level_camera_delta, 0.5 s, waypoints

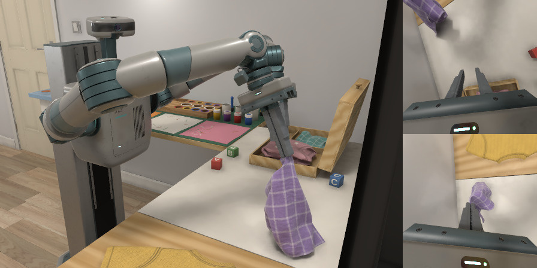R 198 320 773, 34 89 -30, -66 45 59, 2. L 246 388 1057, 9 93 -36, -74 30 60, 34. Base. Camera 549, 0 33 94, 100 1 0

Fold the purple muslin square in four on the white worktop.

R460429531495483493499 L500500500
